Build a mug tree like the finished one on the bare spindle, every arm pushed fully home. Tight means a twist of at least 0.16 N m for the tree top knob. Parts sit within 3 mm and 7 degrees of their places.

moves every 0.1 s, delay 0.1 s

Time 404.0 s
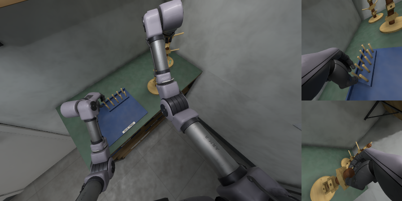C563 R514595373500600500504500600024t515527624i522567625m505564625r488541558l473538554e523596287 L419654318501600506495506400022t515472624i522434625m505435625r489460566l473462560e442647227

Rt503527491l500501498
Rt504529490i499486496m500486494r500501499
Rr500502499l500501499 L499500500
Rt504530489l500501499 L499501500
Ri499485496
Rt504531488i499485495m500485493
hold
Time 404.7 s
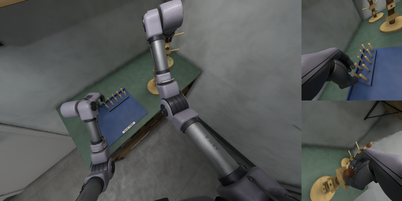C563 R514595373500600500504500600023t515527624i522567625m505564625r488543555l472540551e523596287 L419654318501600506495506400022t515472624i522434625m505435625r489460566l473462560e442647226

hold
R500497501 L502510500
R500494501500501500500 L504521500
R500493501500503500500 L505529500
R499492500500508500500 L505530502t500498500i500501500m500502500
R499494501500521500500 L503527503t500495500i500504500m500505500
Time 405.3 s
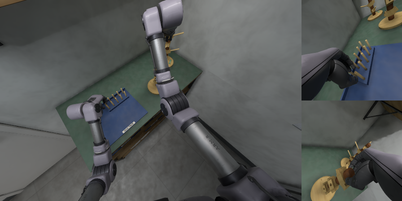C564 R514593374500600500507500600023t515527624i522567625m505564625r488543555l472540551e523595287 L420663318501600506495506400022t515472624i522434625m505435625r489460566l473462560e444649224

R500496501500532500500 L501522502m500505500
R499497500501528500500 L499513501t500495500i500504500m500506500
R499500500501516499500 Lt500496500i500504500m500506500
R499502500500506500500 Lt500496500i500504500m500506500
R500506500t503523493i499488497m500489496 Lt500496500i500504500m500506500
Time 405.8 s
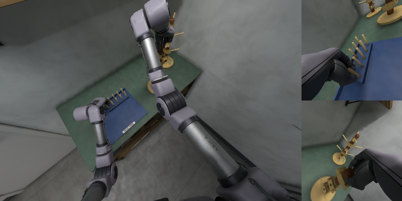C563 R514593374500600500544500590023t515527624i522567625m505564625r488543555l472540551e519590286 L421670318500600506495506400009t515465624i522440625m505443626r489460566l473462560e446650221

R500504500500500500500t501508498i500496499m500496498 Lt500496500i500504500m500506500
R500502500t500499500i500501500m500501500 Li500505500
Lt500496498i500502499m500502498
Ri500501500m500501500 Lt501490496i500504498m500503497r500500498l500500498
Rt500500499i500501500m500501500 Lt502483494i500506497m500506496r500500497
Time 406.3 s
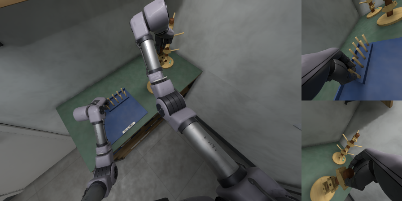C563 R514595373500600500544500590028t515524624i522569625m505566626r488543555l472540551e519591286 L421670318500600506495506400002t515463624i521443625m505448625r489460566l473462560e446650221

Rt500498500i500503500m500503500 Lt501484494i499508497l500500497
Rt500493500i501507500m500507500r500499503l500499502 Li499510496r500500497
Rt500492500i501508500m500509500r500497506l500499504 Lt501492498i499510497m500500501r500500497l500500498
Rt500495500i501505500r500497506l500499504 Lm500499501l500500498
R500500500500488500500r500498507l500499505 L500500500r500500497l500500498
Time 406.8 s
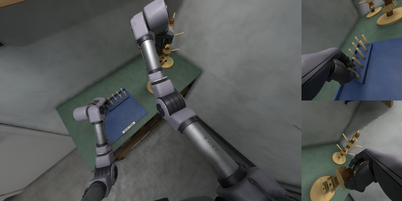C563 R514595373500600500544500590042t515518624i523576625m505574626r488541559l473539553e519591286 L421670318501600506495506400000t515459623i521442626m505452624r489460561l473462556e446650221

R500500499500469500500i500499500l500499505 Lt501492497l500500498
R500500499500468500500r500500504
R500500500500481500500 Lr500499497l500499498
Rl500500501
R500500500
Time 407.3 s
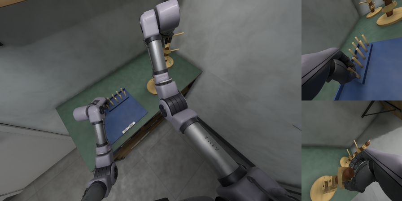C563 R514595373500600500510500599043t515517624i523576625m505576626r489540566l473538559e522595286 L421670318501600506495506400000t515460624i521442626m505452624r488459558l473462553e446650221

Lt502491497m500499501r500499499l500499498
hold
hold
R499500500t500502500i500498500m500497500 L500490500
R499500501t500505500i500495500m500494500 L501480500
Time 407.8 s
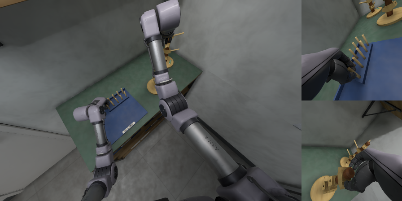C563 R514595373500600500510500599043t515517624i523576625m505576626r489540566l473538559e522595286 L421670318501600506495506400000t515459624i521442626m505452624r488458556l472461551e446650221

R499499501 L501473501
Rt500504500i500495500m500494500 L502473499501500499500
Rt500504500i500495500m500494500 L510475495504502496500
Rt500504500m500494500 L521477490507504492500
Rt500504500i500495500m500494500 L531478489510506488500i499511496r500499500l500499500
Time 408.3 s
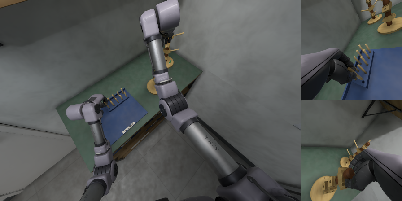C563 R514594374500600500511500599030t515523624i522569625m505567626r489540566l473538559e522595286 L424657317504599510494511401000t515459624i521442626m505452624r488458556l472461551e446649223

Rt500501500i500501500m500500499 L535480492511508486500t502489496i499512495m500499500
Rt501511498i500495499m500494498r500500499l500500499 L537482504511509485500t502487495i499513495
Rt502522493i499490497m500489495r500500497l500500497 L537487516511509485500m500500499
R500503500t503530489i499484495m500484493 L538491528510509484500t502489496i499511496m500498501
R500505499i499484495m500484493r500500497 L537494535510509484500t502488495i499512495m500499501
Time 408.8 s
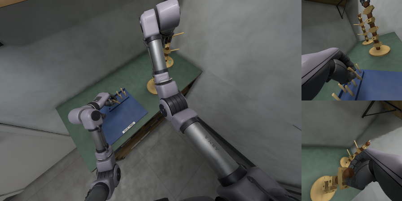C563 R514595374500600500511500599024t515527624i522568625m505565625r489540564l473538557e522595286 L443648319530592526486531406000t515459623i521442625m505452623r488457556l472460551e449651219

R499507499t503529490i499483495m500484494r500500497l500500498 L536495538510509484500t503487495i499513495
R499509498l500500498 L534496537510508484500
R499510498r500500497l500500498 L532497535510508484500
R499511498t504529489r500501497l500501498 L530498535511508483500
L529499534511508484500
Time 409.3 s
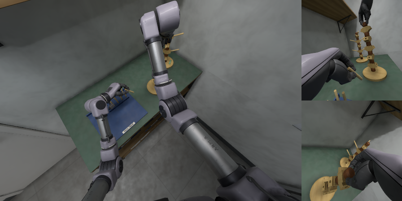C563 R514595373500600501511499599023t514527624i522567625m505564625r489540560l473538554e522596286 L462645338558574533483551416000t515459623i521442626m505451624r488457556l472460551e452647228

Rt505529489r500501497l500501498 L530500534510508484500
L534499534510508485500
L536498534509508485500
Rr500501499l500501498 L533498528507506488500
L527499522505503491500
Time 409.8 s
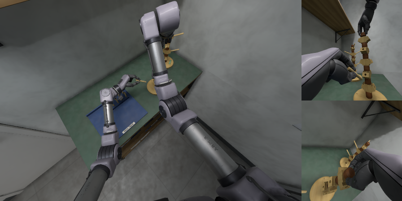C563 R514595373500600501511499599023t514527624i522567625m505564625r488541557l472539552e522597286 L480643356580549533488568428000t515459623i521442626m505451624r488457556l472460551e451639242

L519503513503501495500
L511505507
L504504502t502493497i499511495m500497501
hold
L500501498i499511496
